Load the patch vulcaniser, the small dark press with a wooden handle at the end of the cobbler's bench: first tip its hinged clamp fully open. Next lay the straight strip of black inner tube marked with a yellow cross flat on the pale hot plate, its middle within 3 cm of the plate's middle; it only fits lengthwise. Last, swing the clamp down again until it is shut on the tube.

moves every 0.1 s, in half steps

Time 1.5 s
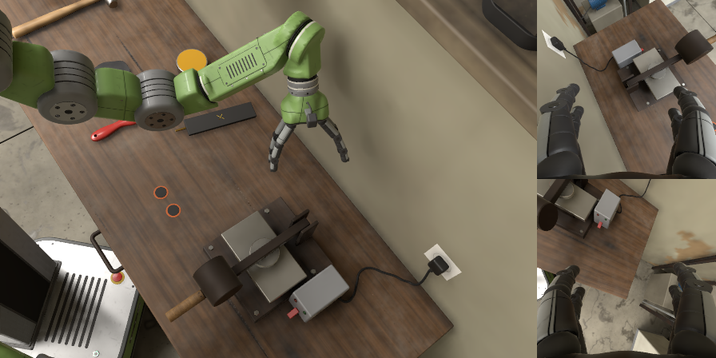C564 R517734249550583526582465454126t518426647i518574647m482574647r482426647e431731257 L541734372519583447402513486126t518574647i518426647m482426647r482574647e462718391

R497498500 L497498500t500499500i500501500m500501500r500499500
L496498499504500495500t500494500i500506500m500506500r500494500
L495500496510500487500t500488500i500512500m500512500r500488500
L496502495516500479500t500488500i500512500m500512500r500488500
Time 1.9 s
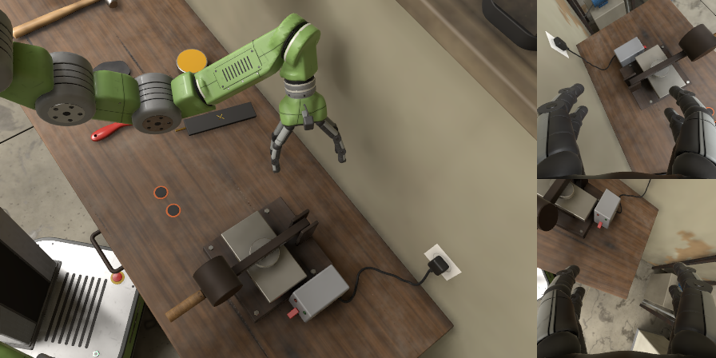C564 R517734249550583526582465454126t518426647i518574647m482574647r482426647e431731257 L541734372524584451403520487114t518565647i518435647m482435647r482565647e460720390

L495502494521500473500t500491500i500511500m500511500r500489500
L494500495523502470500t500494500i500511500m500511500r500489500
L494502495524502468500t500495500i500511500m500511500r500489500
L495502496524500468500t500495500i500511500m500511500r500489500
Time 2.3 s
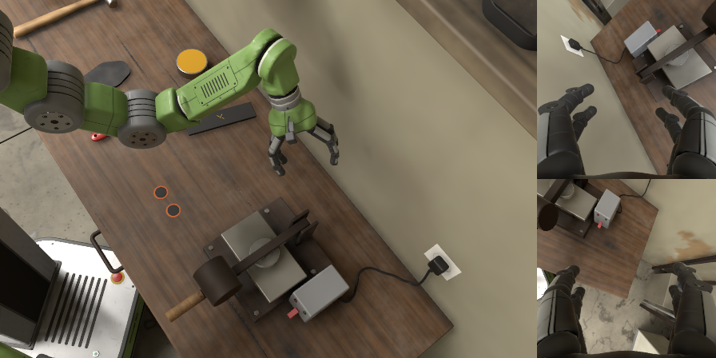C564 R517734249550583526582465454126t518426647i518574647m482574647r482426647e431731257 L540735371543584465410543493092t518556647i518448647m482448647r482552647e454728385

L495502496523500470500t500494500i500511500m500511500r500489500
L495502496523500470500t500492500i500511500m500511500r500489500
L495504496524500468500t500492500i500511500m500511500r500489500
L495504496524500468500t500491500i500505500m500505500r500495500
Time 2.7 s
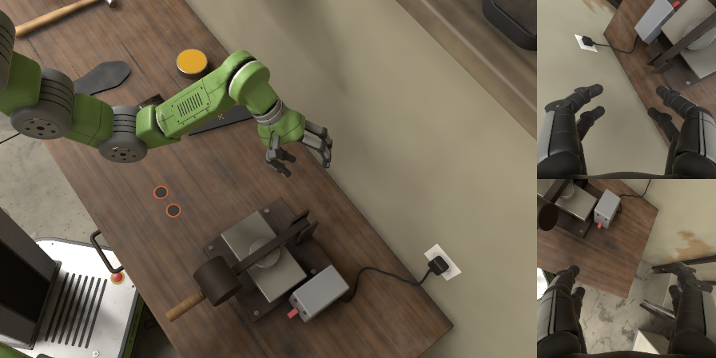C564 R517734249550583526582465454126t518426647i518574647m482574647r482426647e431731257 L540736371559578478420560501073t518549647i518459647m482459647r482541647e444736380

L495502496523500470500t500491500i500505500m500505500r500495500
L495502496523502470500t500491500i500504500m500504500r500496500
L495504496524502468500t500500499i500501500m500501500r500499500
L495506496521500473500t500493499i500514498m500514498r500486498
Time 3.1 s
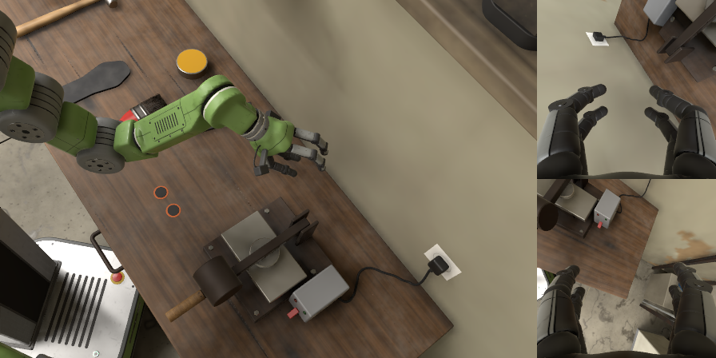C564 R517734249550583526582465454126t518426647i518574647m482574647r482426647e431731257 L540736371576564491438577516060t518540647i518464647m482464647r482536647e433743377

L497504498514500478500t500497500i500501500m500501500r500499500
L497504498508500486500t500494500i500507499m500507499r500493499
Lt500498500i500495500m500495500r500505500
L499498502501500498500t500499500r500504500
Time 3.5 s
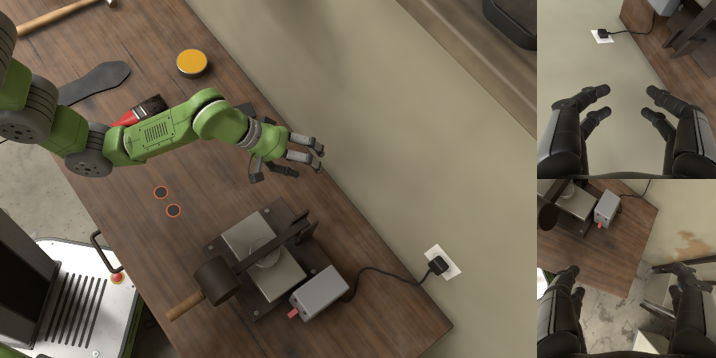C564 R517734249550583526582465454126t518426647i518574647m482574647r482426647e431731257 L540737370581558495444580520050t518535646i518468646m482468646r482532646e427746376

L499498502
hold
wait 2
L496498502
hold
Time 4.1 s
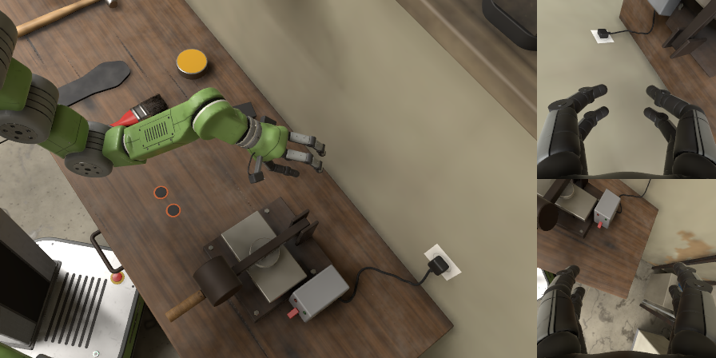C564 R517734249550583526582465454126t518426647i518574647m482574647r482426647e431731257 L540737370581558495444580520053t518535646i518465646m482465646r482535646e427746376

hold
hold
L499498502503500500500
L500498507510500497500
L501496516520502493500
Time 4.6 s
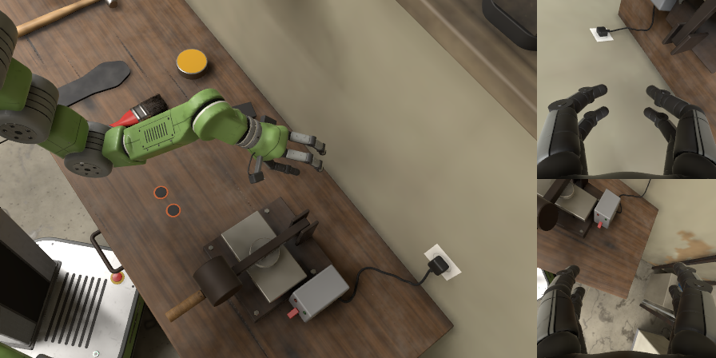C564 R517734249550583526582465454126t518426647i518574647m482574647r482426647e431731257 L541737371582557497445580524053t518535646i518465646m482465646r482535646e427746376

L500494526537504488500
L500490536554506486500
L498484542571506484500
L495472542586508483500
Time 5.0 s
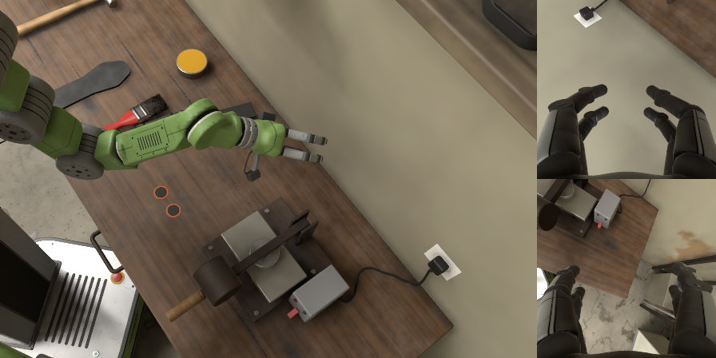C564 R517734249550583526582465454126t518426647i518574647m482574647r482426647e431731257 L541733380588545516455566560053t518535646i518465646m482465646r482535646e423747375

L491460538602508483500
L484444531618510485500
L475430513634510487500
L467418490645510488500
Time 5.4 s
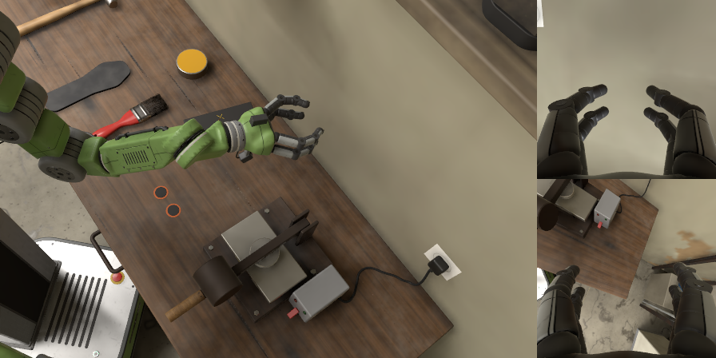C564 R517734249550583526582465454126t518426647i518574647m482574647r482426647e431731257 L539722385592517534464508593053t518535646i518465646m482465646r482535646e414750374

L460412457657508490500
L453414423668506488500
L444426389677504487500
L436450357681502485500
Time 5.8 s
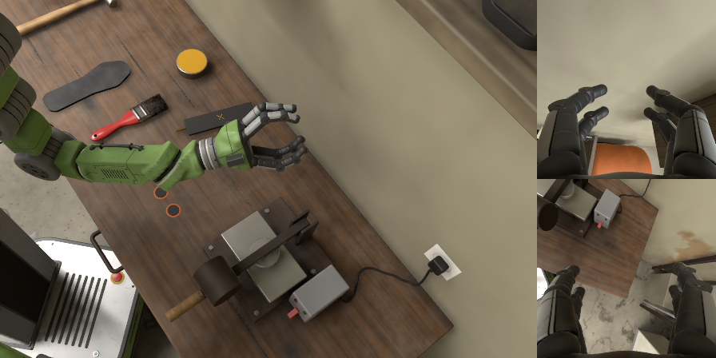C564 R517734249550583526582465454126t518426647i518574647m482574647r482426647e431731257 L527702366593468516465411527053t518535646i518465646m482465646r482535646e402751375

L427480335684500481500
L419516324685502473500
L412554323682506466500
L406590337678512463500
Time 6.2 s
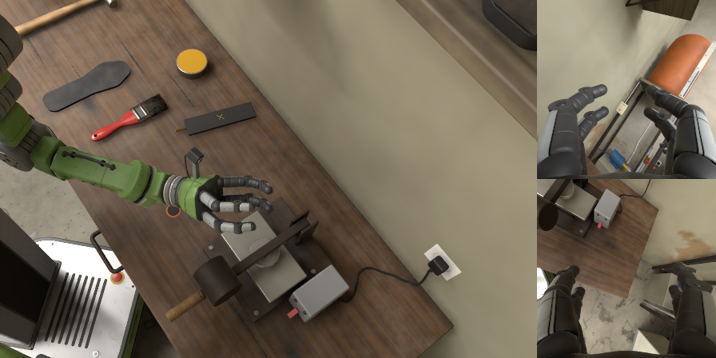C564 R517734249550583526582465454126t518426647i518574647m482574647r482426647e431731257 L510709327586464463450460423053t518535646i518465646m482465646r482535646e389750380

L404620360670518460500
L402640389661524455500
L403650423650530456500
Re500502500 L409652458635532460500e466482527
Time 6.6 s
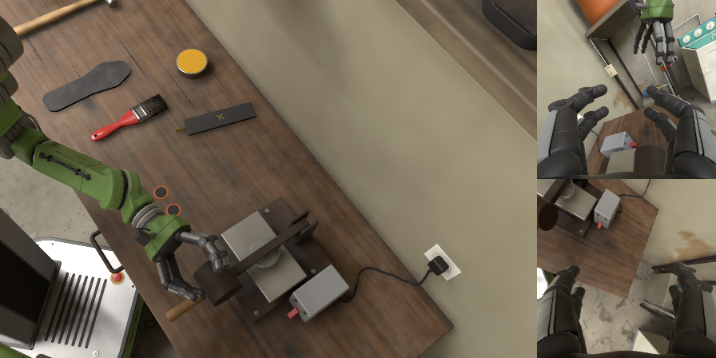C564 R517735249550583526582465454126t518426647i518574647m482574647r482426647e431731257 L490740306571505430444564448053t518535646i518465646m482465646r482535646e380749386

L417646486622534463500
L427630509607536469500
L439610526591534474500
L452586533574530479500
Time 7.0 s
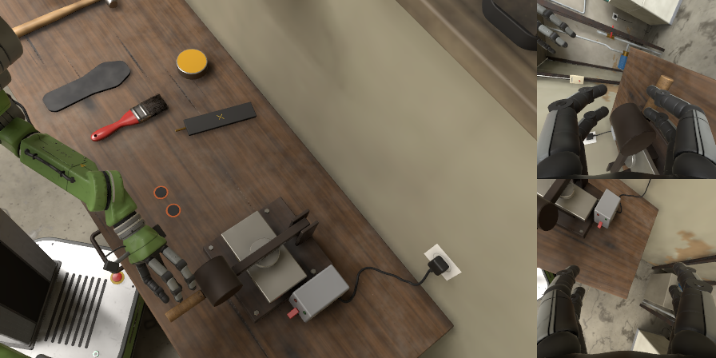C564 R517734249550583526582465454126t518426647i518574647m482574647r482426647e431731257 L475768308560543433459589520053t518535646i518465646m482465646r482535646e374746392

L463564532558524487500
L474542523540516491500
L485524516524508496500
hold
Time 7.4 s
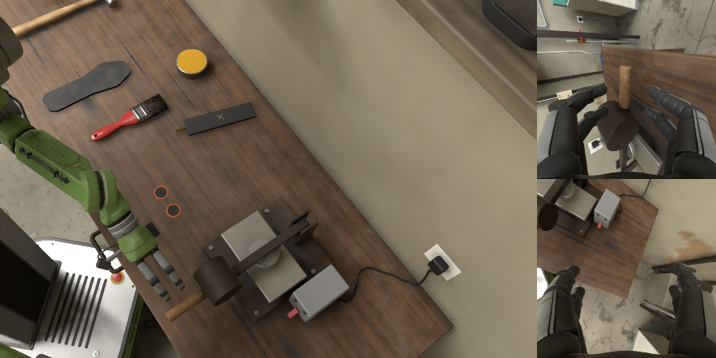C564 R517734249550583526582465454126t518426647i518574647m482574647r482426647e431731257 L471776313556556440468582547053t518535646i518465646m482465646r482535646e372745394

hold
hold
hold
L511510486t500497500i500502500m500502500r500497500
L524524473t500495500i500504500m500504500r500495500
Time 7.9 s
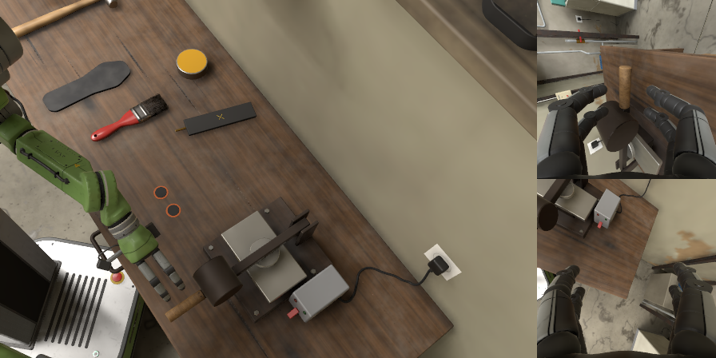C564 R517734249550583526582465454126t518426647i518574647m482574647r482426647e431731257 L472777312556557440467582547053t518534646i518465646m482465646r482535646e373745393

L535536461500502500500
L539538457t500495500i500504500m500504500r500495500
L531530463t500495500i500504500m500504500r500495500
L521520476t500495500i500504500m500504500r500495500
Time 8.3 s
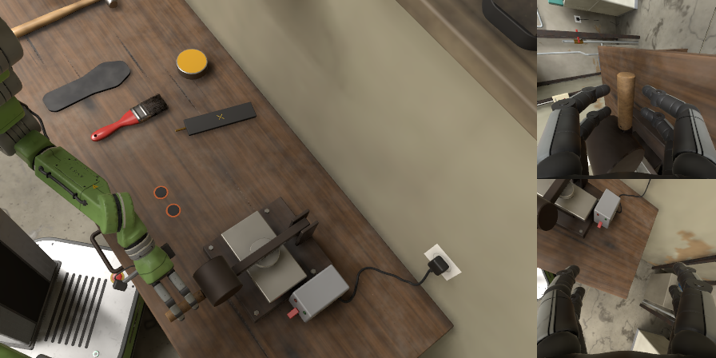C564 R517735249550583526582465454126t518426647i518574647m482574647r482426647e431731257 L480785303556557439468582547042t518528647i518470646m482470646r482529646e383749388

L514516485t500495500i500504500m500504500r500495500
L509512489t500495500i500504500m500504500r500495500
L505506494t500495500i500504500m500504500r500495500
L501500498t500495500i500504500m500504500r500495500
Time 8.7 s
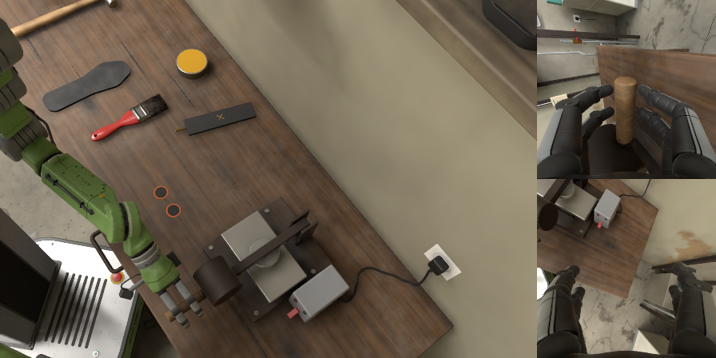C564 R517734249550583526582465454126t518426647i518574647m482574647r482426647e431731257 L482787300556557439468582547031t518522646i518474646m482474646r482523646e386750385

Lt500495500i500504500m500504500r500496500
Lt500495500i500504500m500504500r500496500
Lt500495500i500504500m500504500r500496500
Lt500495500i500504500m500504500r500496500
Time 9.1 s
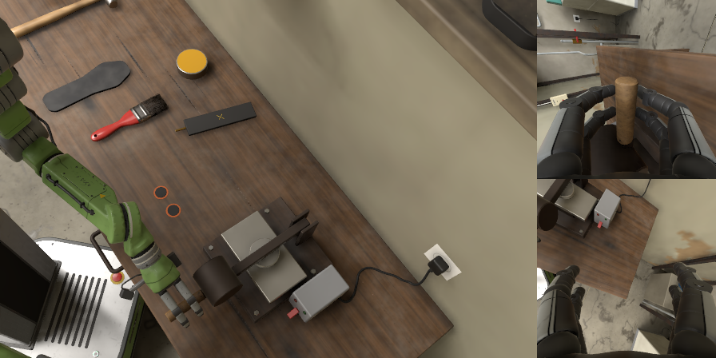C564 R517734249550583526582465454126t518426647i518574647m482574647r482426647e431731257 L482787300556557439468582547021t518516646i518479646m482479646r482519646e386750385

Lt500495500i500504500m500504500r500496500
Lt500495500i500504500m500504500r500496500
Lt500495500i500504500m500504500r500496500
Lt500495500i500504500m500504500r500495500
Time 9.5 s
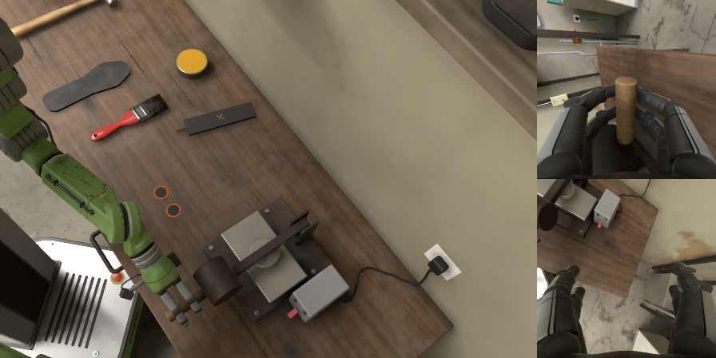C564 R517734249550583526582465454126t518426647i518574647m482574647r482426647e431731257 L482787300556557439468582547010t518509646i518483646m482483646r482514646e386750385

Lt500495500i500504500m500504500r500495500
L499498502498500499500t500496500i500504500m500504500r500495500
L499488502496498499500t500501500i500504500m500504500r500495500
L499472502490494500500t500501500i500504501m500504501r500495500
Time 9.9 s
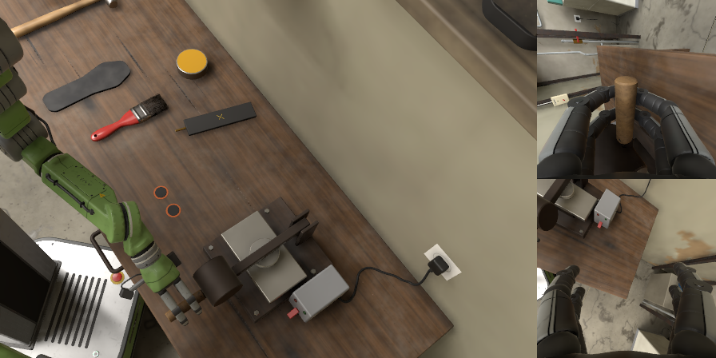C564 R517734249550583526582465454126t518426647i518574647m482574647r482426647e431731257 L482787300556556439468582546003t518506647i518487646m482487646r482509647e385750386

L500452500484492501500i500504500m500504500r500495500
L502434501477488500500i500504500m500504500r500499499
L506408502472484501500i500505500m500505500
L511394506468482503500t500489496i500505500m500505500
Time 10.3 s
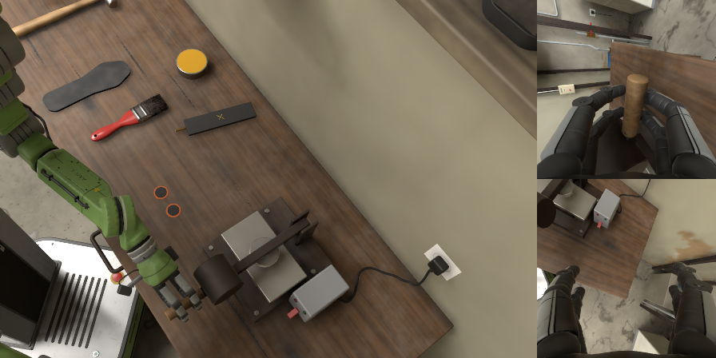C564 R517735249550583526582465454126t518426647i518574647m482574647r482426647e431732257 L482777301560548437463588531012t518521651i518492647m482492647r482517650e383749388

L514382511466480504500t500485495i500502499m500502499r500486495
L520386513465478506500t500480493i500507496m500507496r500478492
L526394515467478507500t500476491i500512493m500513492r500471488
L529402518467478507500i500512493m500515491r500471487
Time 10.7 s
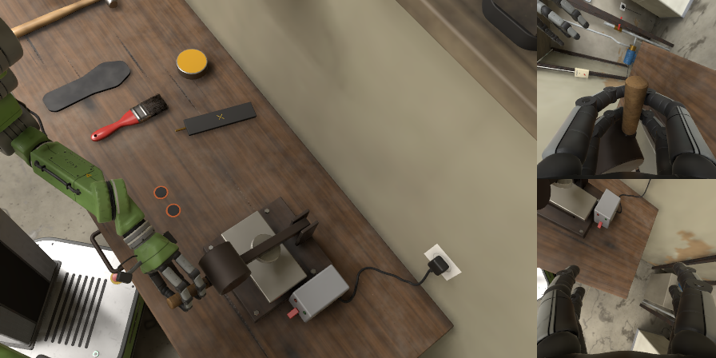C564 R517734249550583526582465454126t518426647i518574647m482574647r482426647e431731257 L486757303567536435456590505000t518515648i518499643m482494646r482515649e382748388

L533404523468478508500m500514492r500474488
L531410529469478511500i500506497m500512494r500478490
L532412534469478511500
R495496506 L535414540469478511500
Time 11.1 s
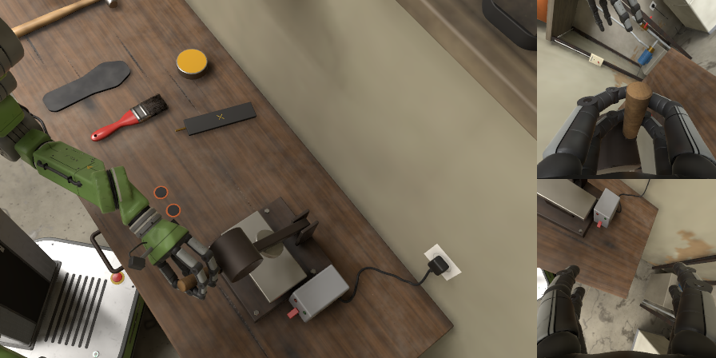C564 R517735249550583526582465454126t518426647i518574647m482574647r482426647e431731257 L493740306574527439451584477000t518512647i518501642m482500643r482511648e384748385

L538418542470478512500
L540422543472478514500
L543428546472478514500
L545432547472478514500
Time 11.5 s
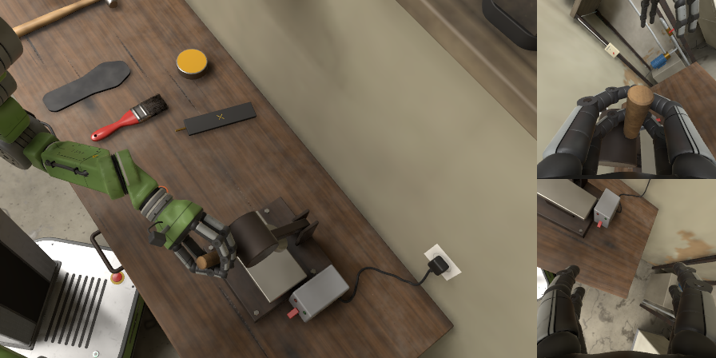C564 R517735248550583526582465454126t518426647i518574647m482574647r482426647e431732257 L502726313581522445449571452000t519511647i518501642m482500643r482511648e391748380

L547436551472478516500
R497496508 L550440553472478516500
L552444553473478515500
L552450553475476516500
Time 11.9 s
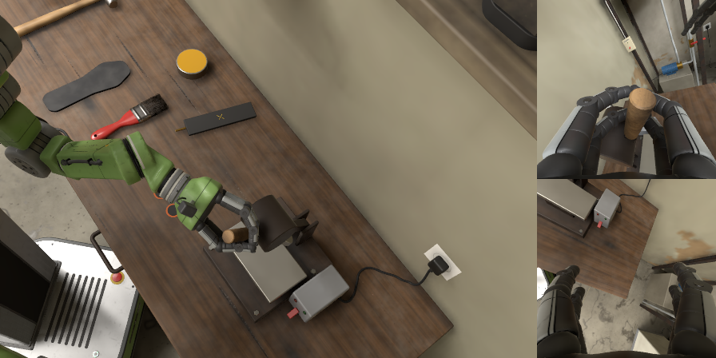C564 R517735249550582526582465454126t518426647i518574647m482574647r482426647e431732257 L512715321586520453450555433000t518511647i518500643m482501643r482511648e401747375

L554456554475476516500r500478490
L557460557475476516500
L559464558475476516500
L560468559477474517500
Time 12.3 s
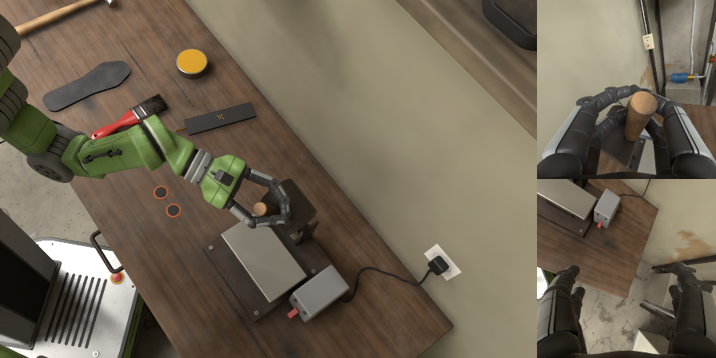C564 R517735249550582526582465454126t518426647i518574647m482574647r482426647e431732257 L525706332591522465459533415000t518510647i518500643m482500643r482511648e413743372

L560474559478474516500
L562478558479474517500
L563484559479474517500
L563490559479472517500t500487494
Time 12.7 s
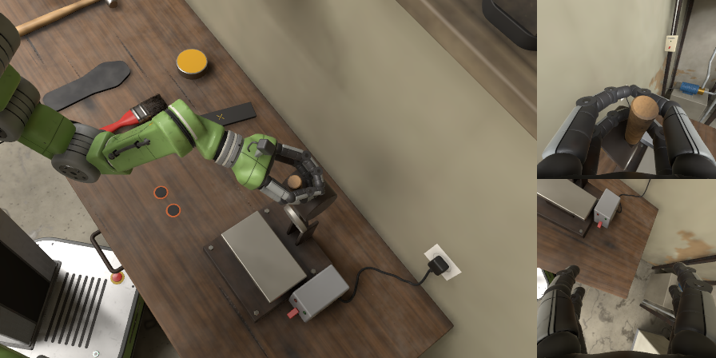C564 R517735249550583526582465454126t518426647i518574647m482574647r482426647e431732257 L539701342593528478473513405000t518509647i518499643m482500643r482510648e427737370

L562496560481472518500
L565508560481472518500
L564512557484472518500
L539510538491480511500i500509496
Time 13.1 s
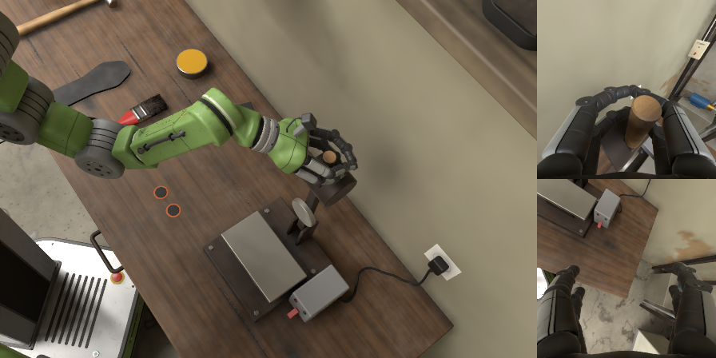C564 R517735249550583526582465454126t518426647i518574647m482574647r482426647e431732257 L553701354592537492492497400000t518509647i518499643m482499643r482509647e439730369

Lm500509496
L496504505
Li500508497r500483492
L494496501500500500500t500496498i500498501m500501499r500494497
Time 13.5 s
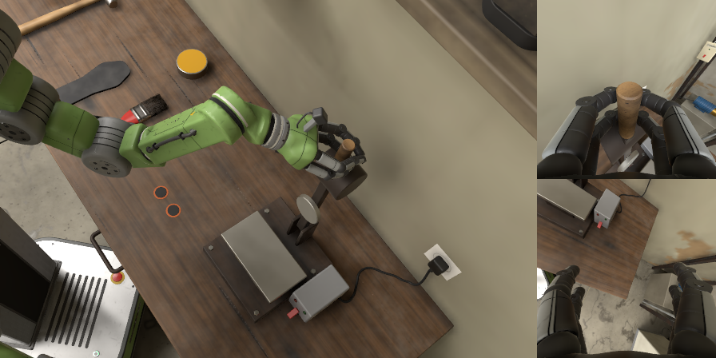C564 R517735249550583526582465454126t518426647i518574647m482574647r482426647e431732257 L555702356592538495496496400000t518509647i518499643m482496645r482507647e440730369

L507498510496494505500t500497499i500497502m500500499r500495498
L525504527491486511500t500497498i500497501m500500499
L538510537492480514500
L542512537492480514500t500497498r500495497
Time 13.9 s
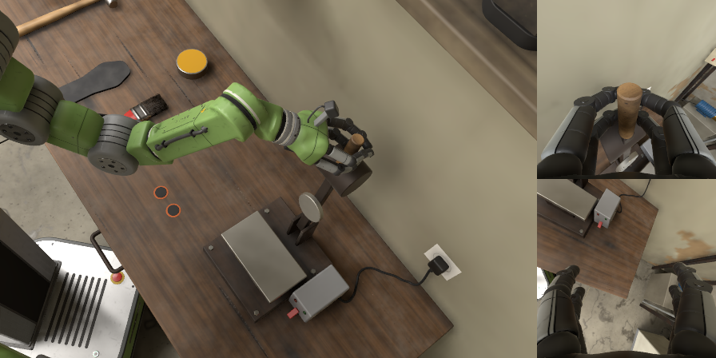C564 R517735249550583526582465454126t518426647i518574647m482574647r482426647e431732257 L560702360590543500505491401000t518508646i518495644m482493645r482507647e446726369

L537512534492482514500
L528512529493484512500m500503499
L515508519495488509500m500504499
L507504513498492506500m500505499
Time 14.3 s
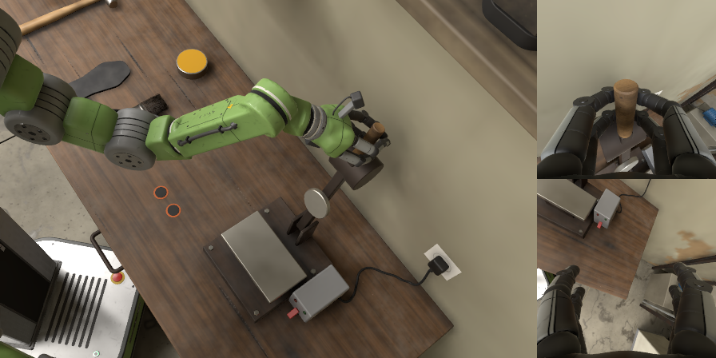C564 R517735249550583526582465454126t518426647i518574647m482574647r482426647e431732257 L568705367586551508517487402000t518508646i518495644m482491646r482506646e453720369

L503502510499494504500r500495498
L501502508499494504500i500501500
hold
L496500502t500497499m500505498
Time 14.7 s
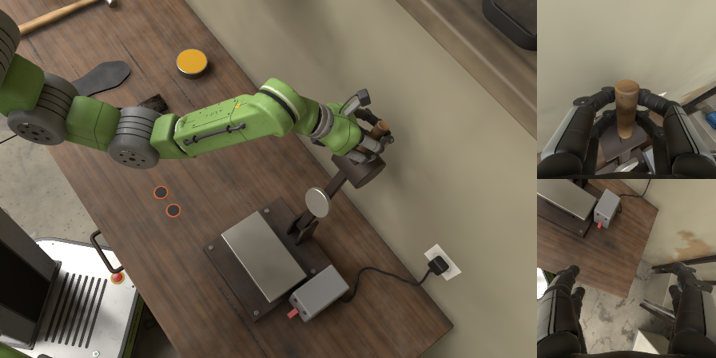C564 R517735249550583526582465454126t518426647i518574647m482574647r482426647e431732257 L570706368584553511521486403000t518508646i518495645m482492647r482507647e454718369

Lm500505498r500494498
hold
R497498500
L494498501t500503500i500496501m500499499r500501499
L492498501t500519502i500479503m500482501r500519501
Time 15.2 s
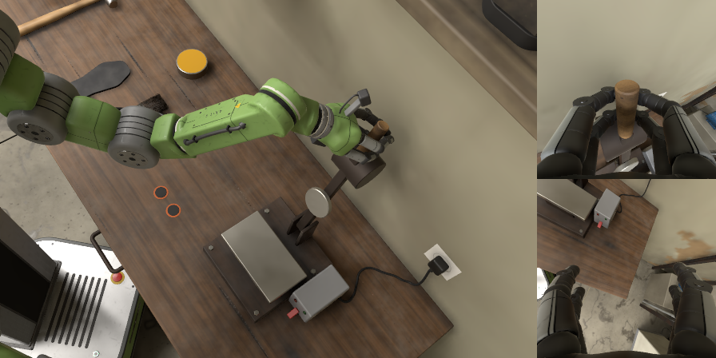C564 R517735249550583526582465454126t518426647i518574647m482574647r482426647e431732257 L570706368584553511521486403000t518509646i518493645m482491646r482507647e455718369

L484494501t500529502i500465503m500467501r500534501
L477490500t500532500i500465501m500466500r500535500
L462488503
L444490510
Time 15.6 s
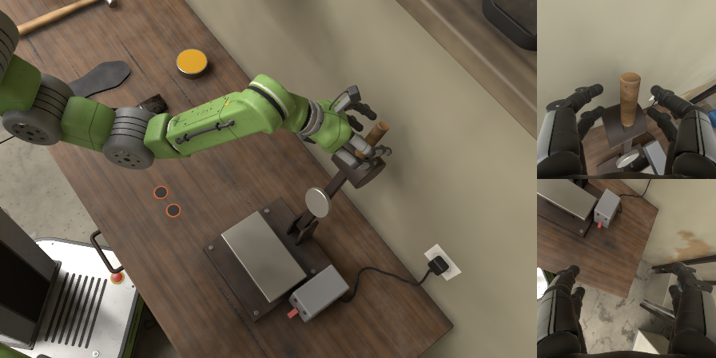C564 R517735249550583526582465454126t518426647i518574647m482574647r482426647e431732257 L565704368584553511521486403066t518541647i518459647m482459647r482540647e452719370

L430506525t500504499
L421524540
L420542552500498503500
L425554558
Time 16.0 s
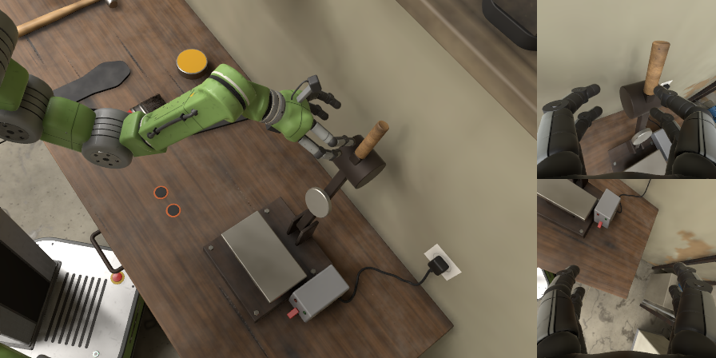C564 R517735249550583526582465454126t518426647i518574647m482574647r482426647e431732257 L548710377584553511521487403074t518545646i518455647m482455646r482545647e440728373

L433564564503496502500
L438570564505494504500
L442572562505494504500
L445572561505494504500
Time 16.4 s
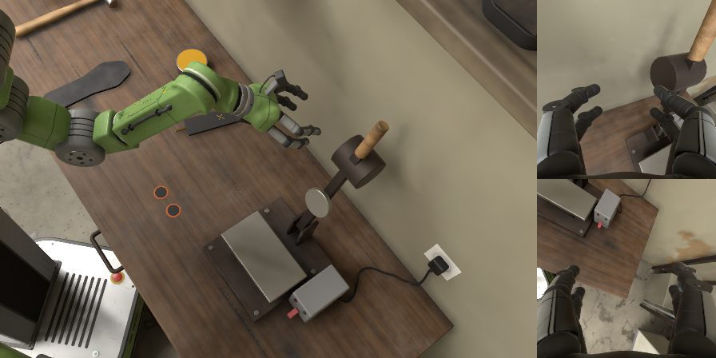C564 R517735249550583526582465454126t518426647i518574647m482574647r482426647e431732257 L535725390582554516525490404074t518545646i518455647m482455646r482545647e424737377

L447574562505494504500
L447574562505494504500
Re502498501 L448576561505494504500e439528501
L451576561505492504500
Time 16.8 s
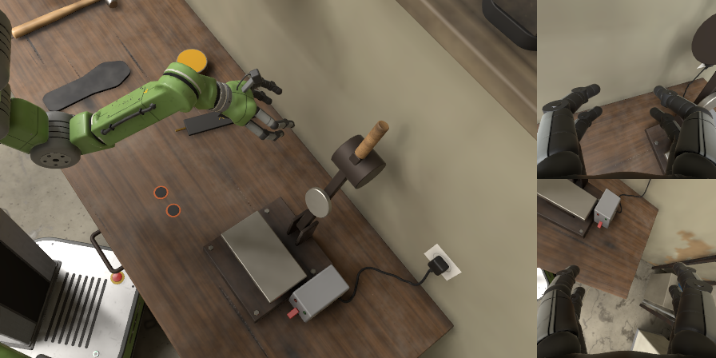C564 R517734249550583526582465454126t518426647i518574647m482574647r482426647e431731257 L524741404580556521529494405074t518545646i518455647m482455646r482545647e409743379

L451576561503492502500
L451576561503494502500
L451578561506494502500
L452578559506494502500
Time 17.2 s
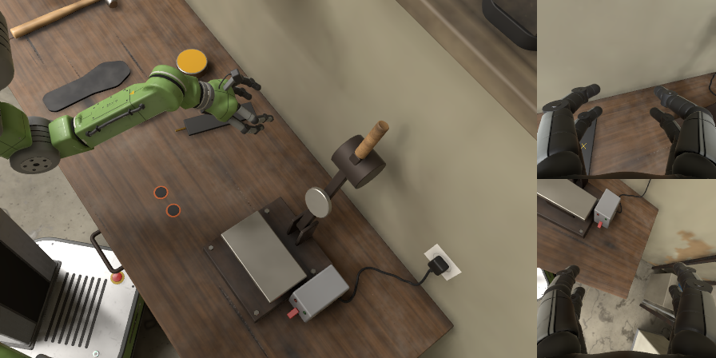C564 R517735249550583526582465454126t518426647i518574647m482574647r482426647e431731257 L514758417578557526533497406074t518545646i518455647m482455646r482545647e397746376

L452580556505494504500
L452580556503494502500
L453580555
L453582555502498501500
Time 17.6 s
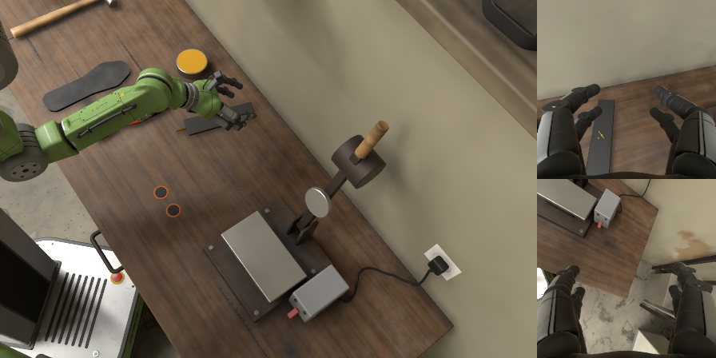C564 R517735249550583526582465454126t518426647i518574647m482574647r482426647e431731257 L504775429577558529536499407074t518545646i518455647m482455646r482545647e390747373

L455582549
L457582545
L465572536501498498500
L473562525
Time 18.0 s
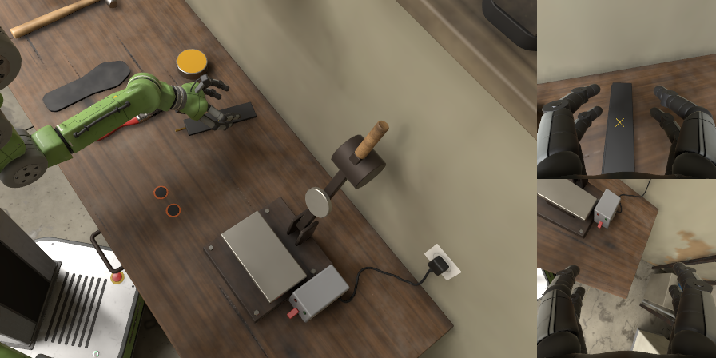C564 R517735249550583526582465454126t518426647i518574647m482574647r482426647e431731257 L496792437576557529536499407074t518545646i518455647m482455646r482545647e389749370

L482548514
L490538507
L493524502
hold
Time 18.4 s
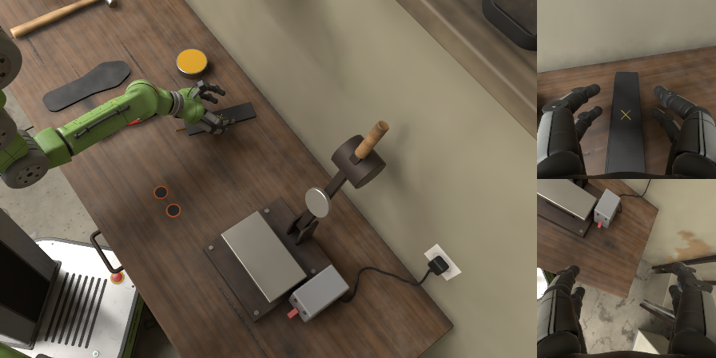C564 R517735249550583526582465454126t518426647i518574647m482574647r482426647e431731257 L494799439576557530536500407074t518545646i518455647m482455646r482545647e390749370

hold
hold
L500502500
L500506500500498503500
L500508500
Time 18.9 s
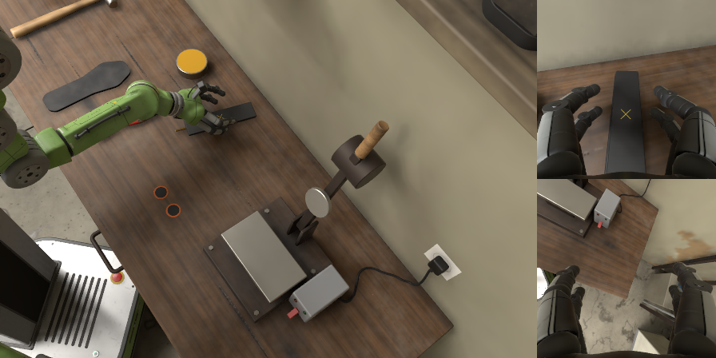C564 R517735249550583526582465454126t518426647i518574647m482574647r482426647e431731257 L495800439576558530537500407074t518545646i518455647m482455646r482545647e390749370

L500508500500500500500
L499510502
L497510500
L497508500
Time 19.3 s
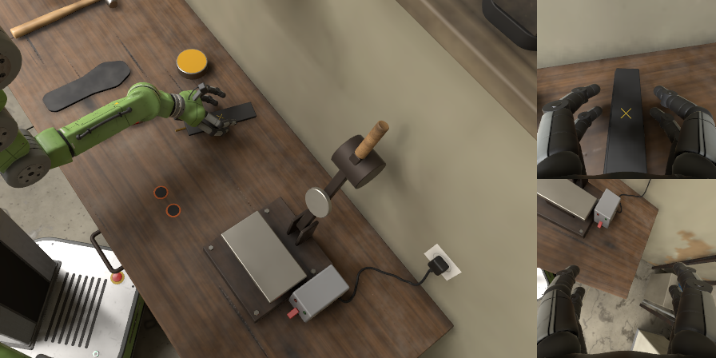C564 R517735249550583526582465454126t518426647i518574647m482574647r482426647e431731257 L495802439576558530537500407074t518545646i518455647m482455646r482545647e390750370

L498506499
L500506500
L499504502
L497506500
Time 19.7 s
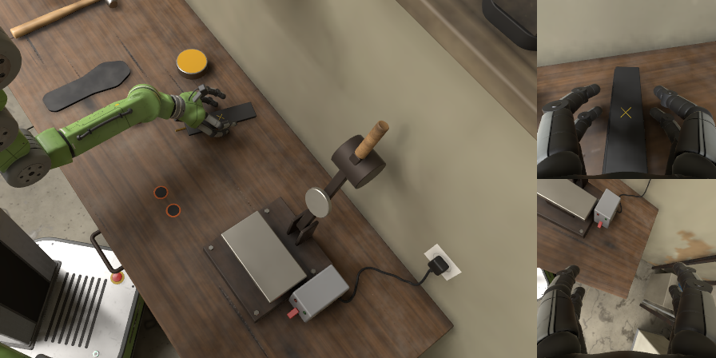C564 R517735249550583526582465454126t518426647i518574647m482574647r482426647e431731257 L495803439576558530537500407074t518545646i518455647m482455646r482545647e391750371

L497508500
L499500502500500500500
L497500500
hold
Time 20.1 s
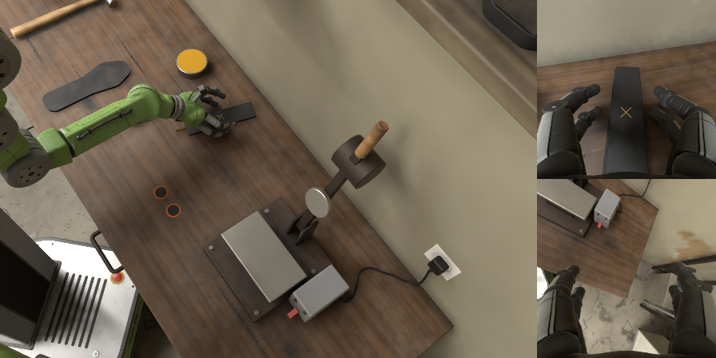C564 R517735249550583526582465454126t518426647i518574647m482574647r482426647e431731257 L495803439576558531537500407074t518545646i518455647m482455646r482545647e390750371

hold
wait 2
Lt500499501m500500501
Lt500493500i500506500m500506500r500494500
Lt500488500i500511500m500512500r500488500
